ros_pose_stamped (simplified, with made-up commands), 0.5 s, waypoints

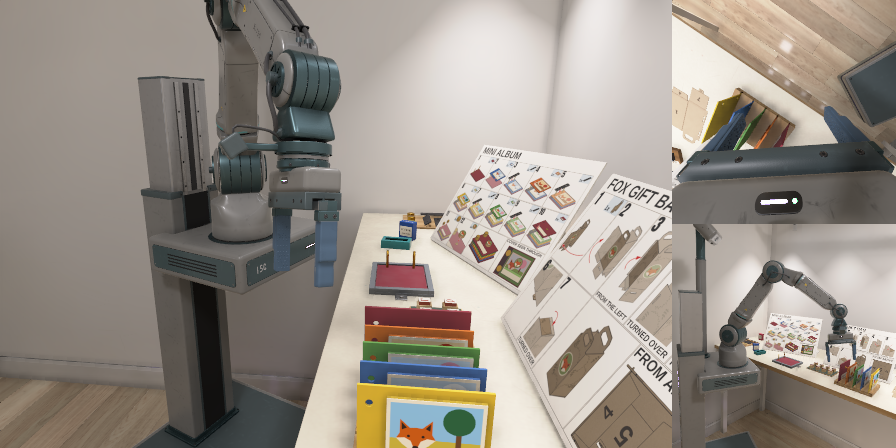R 488 -356 178, 8 -19 -98, -86 48 -16, 110. Base. Camera 791 -773 370, -50 83 -26, 86 52 0
pose: {position: {x: 0.4884, y: -0.3558, z: 0.1777}, orientation: {x: 0.502, y: -0.859, z: 0.104, w: 0.014}}
gripper: {position: 0.1100}
base: {forward: 0.0000, left: 0.0000, turn_left: 0.000}

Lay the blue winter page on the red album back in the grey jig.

pose: {position: {x: 0.6015, y: -0.3667, z: 0.1463}, orientation: {x: 0.299, y: -0.936, z: -0.002, w: -0.184}}
